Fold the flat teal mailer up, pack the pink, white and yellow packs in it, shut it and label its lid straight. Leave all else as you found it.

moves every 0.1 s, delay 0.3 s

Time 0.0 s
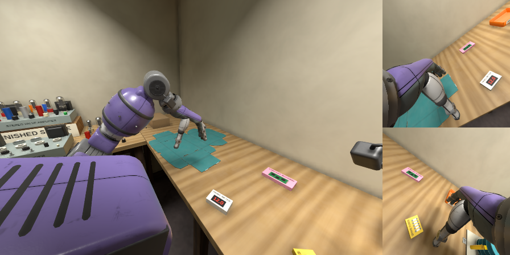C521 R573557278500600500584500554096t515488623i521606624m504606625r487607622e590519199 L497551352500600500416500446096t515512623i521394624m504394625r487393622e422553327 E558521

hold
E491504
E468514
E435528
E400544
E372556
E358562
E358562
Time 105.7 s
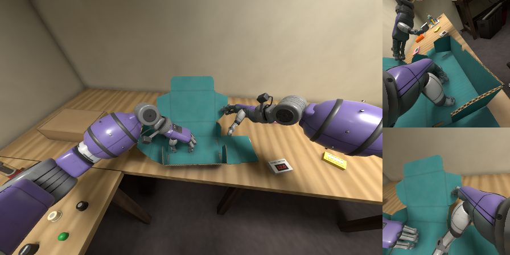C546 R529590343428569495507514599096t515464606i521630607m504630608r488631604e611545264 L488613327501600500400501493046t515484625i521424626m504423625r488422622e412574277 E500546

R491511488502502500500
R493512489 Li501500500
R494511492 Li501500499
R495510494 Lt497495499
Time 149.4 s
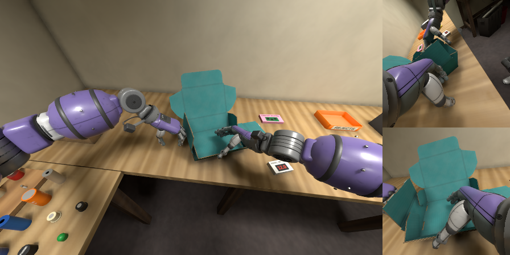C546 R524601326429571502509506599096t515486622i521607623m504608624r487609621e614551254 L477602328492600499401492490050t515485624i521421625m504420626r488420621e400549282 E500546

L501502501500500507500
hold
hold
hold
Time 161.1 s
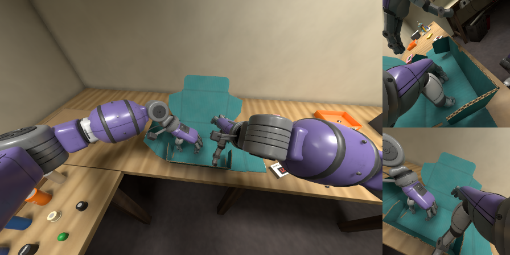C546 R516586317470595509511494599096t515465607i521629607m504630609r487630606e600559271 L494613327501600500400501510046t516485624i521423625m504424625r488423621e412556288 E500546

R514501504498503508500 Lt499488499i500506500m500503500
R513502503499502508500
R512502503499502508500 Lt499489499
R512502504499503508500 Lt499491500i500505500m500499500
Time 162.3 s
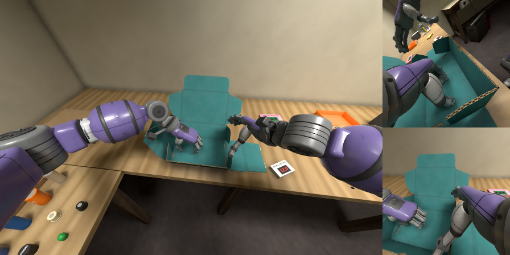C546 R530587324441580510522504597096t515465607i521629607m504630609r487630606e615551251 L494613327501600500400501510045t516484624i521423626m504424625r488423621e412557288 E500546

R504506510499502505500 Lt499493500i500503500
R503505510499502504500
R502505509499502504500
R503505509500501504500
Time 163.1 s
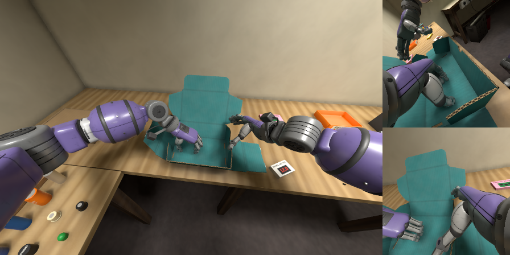C546 R533591332430571511526510596096t515465607i521629607m504630609r487630606e615554251 L494613327501600500400501510045t516484624i521423626m504424625r488423621e412557288 E500546

hold
hold
hold
R500500502 Lt499495500
R499501503
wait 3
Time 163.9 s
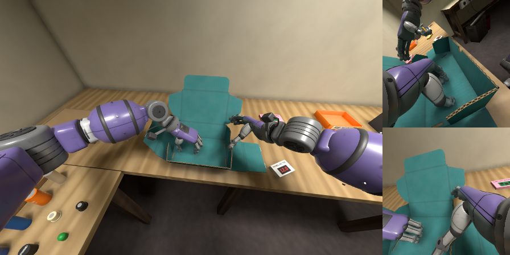C546 R533592332429570512526510596096t515465607i521629607m504630609r487630606e615554250 L494613327501600500400501510046t516484624i521423626m504424625r488423621e412557288 E500546

R498507498t500499500i500501500m500501499r500501499
R496514494501501500500
R494517492t500499499
R494514493
R495511495
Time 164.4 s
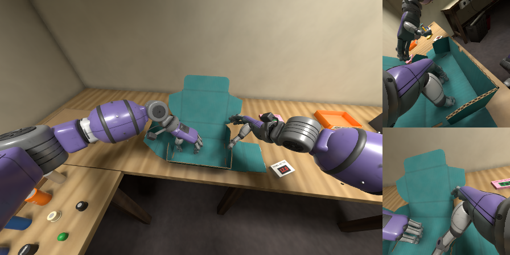C546 R532593332430570512526510596096t515464607i521629607m504630609r487630605e614554251 L494613327501600500400501510046t516484624i521423626m504424625r488423621e412557288 E500546

R496508496
R496504495m500499500
R496502493
R497501491
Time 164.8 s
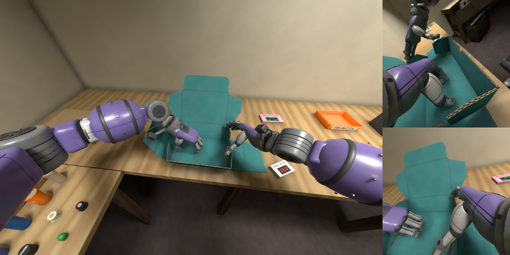C546 R530598329430570513527509596096t515464606i521630607m504631608r487631605e614558249 L494613327501600500400501510046t516484624i521423626m504424625r488423621e412557288 E500546

R497501491499499500500
R497501492i499499500
R497502492m500498501
R498503492m501498501
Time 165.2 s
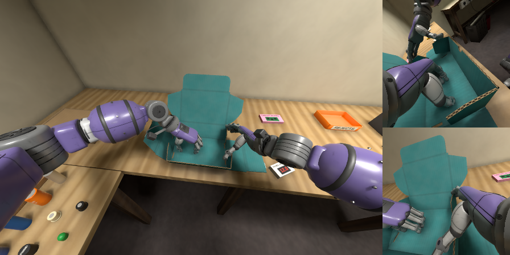C546 R529599326430570514527509596096t515464606i522630607m504631607r487631605e614558248 L494613327501600500400501510046t516484624i521423626m504424625r488423621e412557288 E500546

R498503492499499500500
R498504492m501498502
R497504492498499501500e502496498
R497504492i498499501m501498502
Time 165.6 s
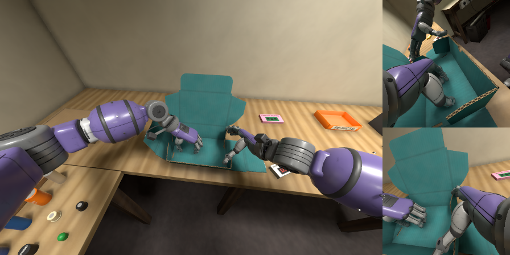C546 R528599322430570513527509596096t515464606i522630606m503631607r487631605e614558246 L494613327501600500400501510046t516484624i521423626m504424625r488423621e412557288 E500546

R498505493i497498501
R498506493m501498501
R498507494i496498502
R496508497500502499500i496498502
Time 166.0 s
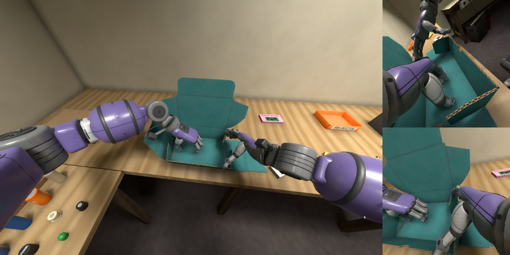C546 R527600319429570512526510596096t515464606i523631606m504631608r487631605e615557245 L494613327501600500400501510046t516484624i521423626m504424625r488423621e412557288 E500546

R495509499503504498500i495496503
R494509501504506498500i494495503
R495508502503506499500i493494504
R496506503502505499500i493493504
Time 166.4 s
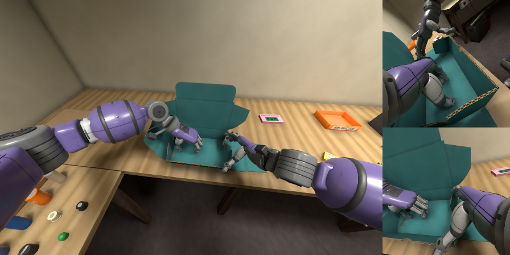C546 R526602316430570513527509596096t515464606i524633605m504630609r487631605e615558243 L494613327501600500400501510046t516484624i521423626m504424625r488423621e412557288 E500546

R498504505501503500500i492493504m502499500
R499503507500502500500i492492504
R499502509500502500500m503501499
R499502510i493494503
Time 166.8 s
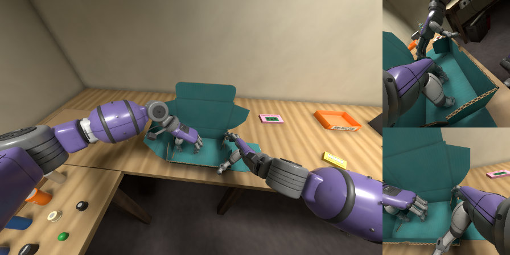C546 R525603317433571524534500594096t515463606i524632605m503629609r487631605e612565243 L494613327501600500400501510046t516484624i521423626m504424625r488423621e412557288 E500546

R500503511m503502499
R500503510i494497502m503503499
R500503509
R500504507i494498501m503504499
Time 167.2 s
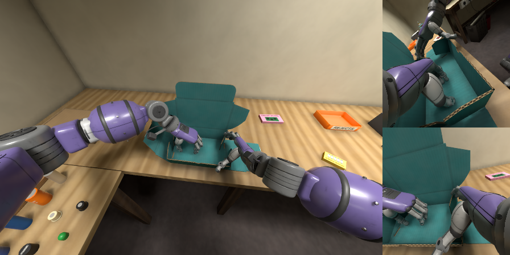C546 R524602319434571526536499593096t516463606i521627608m503628609r487631605e611566244 L494613327501600501400501509046t516484624i521423626m504424625r488423621e412557288 E500546

Rt499501501
hold
Ri493497501m503503499
hold
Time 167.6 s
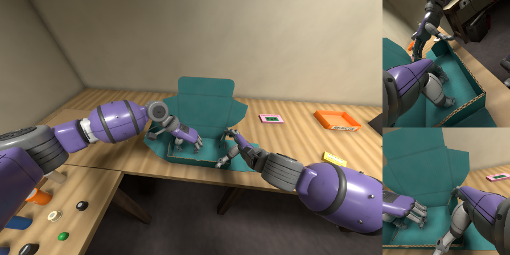C546 R525602322434571527536498593096t516463606i521629608m504629608r487631605e611566245 L494613327501600501400501509046t516484624i521423626m504424625r488423621e412557288 E500546

Rt498500500i493497501
Ri493497502
hold
hold
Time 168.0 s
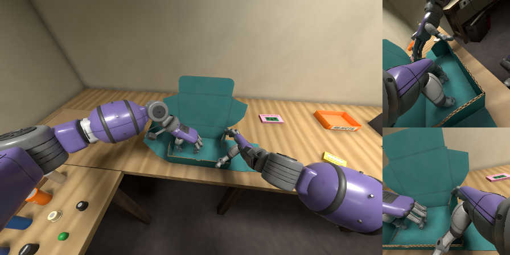C546 R525602322434571527536498593096t516464606i521630607m504631608r487631605e611566245 L494613327501600501400501509046t516484624i521423626m504424625r488423621e412557288 E500546

Rt498501501i494495503m503501501r500499501
R501505502t499502501i498496502m501499501r500498502
R501504502t500506504i499495503m501497501r500496503
R502504502498500501500t500509507i499493505m500495502
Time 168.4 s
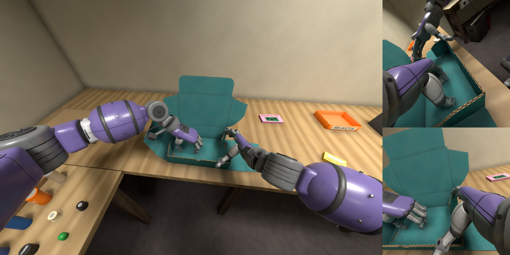C546 R525602322434571527536499593096t515463606i521630607m504631607r487631605e611566245 L494613327501600501400501509046t516484624i521423626m504424625r488423621e412557288 E500546

R502503501t499510507i499493504r500496503
R503503501
R503503501498500500500i498496502m500498501r500497503
R503502501t497500500i498499501m500500501
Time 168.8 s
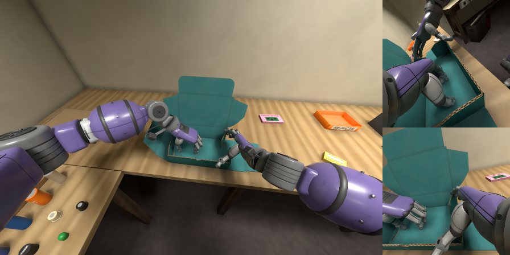C546 R525602322434570526536499593096t517466608i523628609m504629609r487627607e611566245 L494613327501600500400501509046t516484624i521423626m504424625r488423621e412557288 E500546

R503502501499499500500r500498502
R504502501t498500500
R504502501498499501500m500499501r500499501
R504502501497499501500i498498502
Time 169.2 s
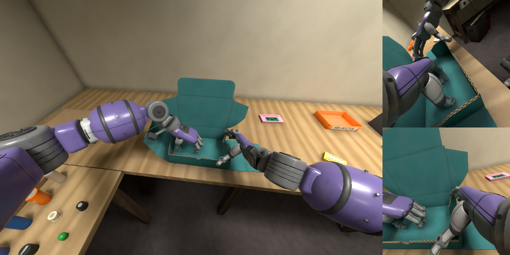C546 R526601321434571525536500593096t517471612i523624611m504626610r488624611e612565244 L494613327501600500400501509045t516484624i521423626m504424625r488423621e412557288 E500546

R504502502497498501500
R504502502r500499500
R504502501498498501500t499502501i498497501r500499501
R504502501
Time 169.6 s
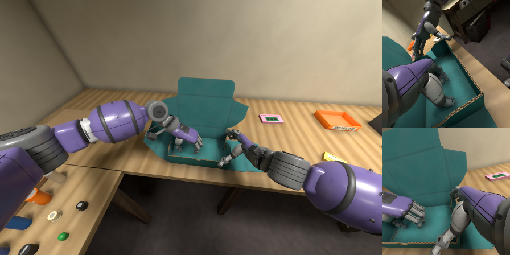C546 R527601321433570524535502594096t516471612i523625611m504626611r488622612e613563244 L494613327501600500400501510045t516484624i521423626m504424625r488423621e412557288 E500546

R504502501497498500500
R503502502497498501500i498499501m500499501
R503501502
hold
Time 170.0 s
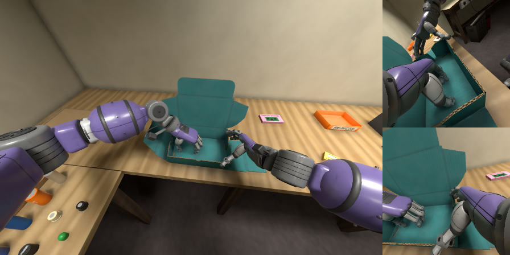C546 R529601320432570521533503594096t516472612i523623612m504626611r488621613e614560243 L494613327501600500400501509045t516484624i521423626m504424625r488423621e412557288 E500546

R502502502498500500500
R501502502
hold
hold
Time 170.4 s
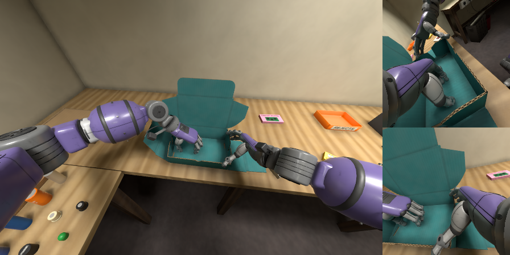C546 R529601320431570519531505595096t515472612i523623612m503626612r488621613e615559243 L494613327501600500400501509045t516484624i521423626m504424625r488423621e412557288 E500546

hold
R496504503501501500500t500500501m501499500r500500499
R492505504502503499500t500497498i498502498m501501499r500504497
R490506505503504499500t500494496i498505496m501503498r500507494e491516506
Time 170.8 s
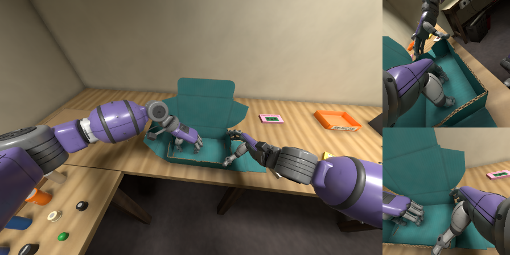C546 R530601320431570518531506595096t515472612i524623613m503626612r488621613e615558243 L494613327501600500400501509045t516484624i521423626m504424625r488423621e412557288 E500546

R490506506503504499500t500495496i497505496m501503498r500508493
R491505505503503499500t500497497i497504497
R492504504502503499500t499499499i496502498m502500500r500502498
Ri496501499m503499501
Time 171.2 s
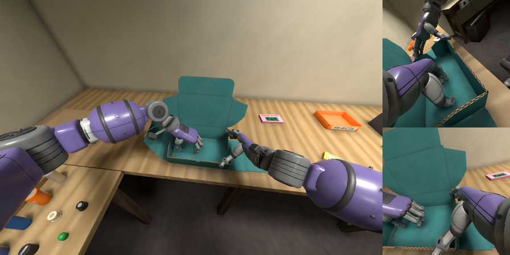C546 R527602321433571523535502594096t516465608i524627610m502629609r488626609e613562244 L494613327501600500400501509046t516484624i521423626m504424625r488423621e412557288 E500546

R497503504i496501499m504499501
Rt497501500i495500499m505498501
Rt496502501i495500500
Rm506497502
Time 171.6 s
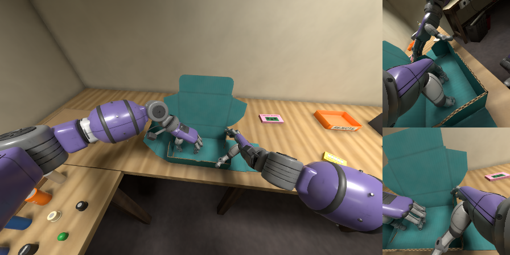C546 R525602322435571527538500593096t517463606i523630607m501631608r488630605e611566246 L494613327501600501400501509046t516484624i521423626m504424625r488423621e412557288 E500546

Ri494499500m507497502
Rt497504503i496497502m505496503r500498502
R499503502t499507505i497495503m503497502
R500503501501499500500t499514509i498491505m503495502r500497503
R501502501t499521513i498487507m503493503
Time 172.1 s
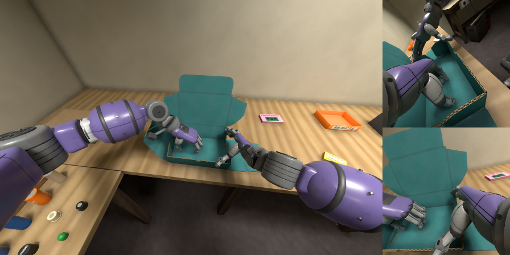C546 R525602322435571526538500593096t516463606i523630607m501631608r488630605e610566246 L494613327501600501400501509046t516484624i521423626m504424625r488423621e412557288 E500546

R501502501500499500500r500496503
R501503501t498517510i498492504m503495503
R501503501t497510506i498497502r500496503
R502502500500499500500t496503501i498500500m502498502
